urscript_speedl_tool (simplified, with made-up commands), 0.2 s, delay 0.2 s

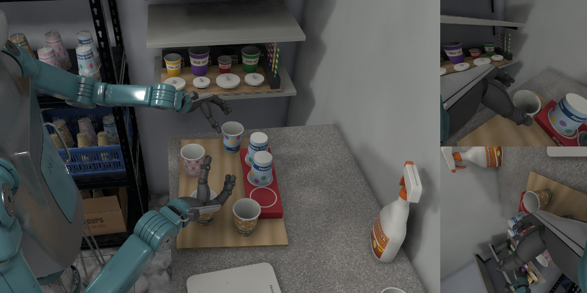R 4 677 667, 33 -42 84, 54 82 19, 87, tips 15 -4 124, 21 98 125, 4 98 125. L 15 773 994, 69 70 -21, -29 0 -96, 88, tips 15 5 125, 21 -99 126, 4 -98 126. Base. Camera 1812, 0 67 74, 100 -1 0

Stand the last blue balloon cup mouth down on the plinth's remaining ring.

right: speedl(in_tool([0.000, 0.000, 0.000, 0.00, 0.00, 0.00]), a=5)
right: rq_move(21)
right: set_thumb([0.000, 0.000, 0.000])
right: set_index([0.000, 0.000, 0.000])
right: set_middle([0.000, 0.000, 0.000])
left: speedl(in_tool([-0.003, 0.001, 0.023, 0.00, 0.00, 0.00]), a=5)
left: rq_move(26)
left: set_thumb([0.000, -0.010, 0.000])
left: set_index([0.000, 0.010, 0.000])
left: set_middle([0.000, 0.011, 0.000])
set_base([0.000, 0.000, 0.00])
